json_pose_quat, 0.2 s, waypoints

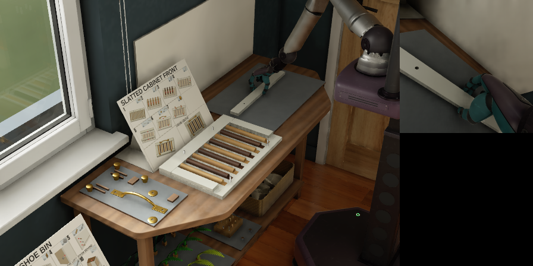R 603 -134 24, 3 0 -100, 100 2 3, 34, tips 15 22 124, 24 72 125, 6 72 125, -10 40 63, -21 39 57. Base. Camera -543 1997 1382, 48 -69 -55, -83 -56 -1
{"arm": {"position": [0.603, -0.134, 0.024], "rotation": [0.012, 0.700, 0.714, 0.012], "gripper": 0.034, "thumb": [0.015, 0.022, 0.124], "index": [0.024, 0.072, 0.125], "middle": [0.006, 0.072, 0.125], "ring": [-0.010, 0.040, 0.063], "little": [-0.021, 0.039, 0.057]}, "base": [0.000, 0.000, 0.000]}

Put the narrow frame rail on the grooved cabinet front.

{"arm": {"position": [0.604, -0.135, 0.025], "rotation": [0.013, 0.697, 0.717, 0.013], "gripper": 0.019, "thumb": [0.018, 0.054, 0.114], "index": [0.022, 0.056, 0.121], "middle": [0.005, 0.057, 0.119], "ring": [-0.010, 0.040, 0.060], "little": [-0.020, 0.040, 0.055]}}
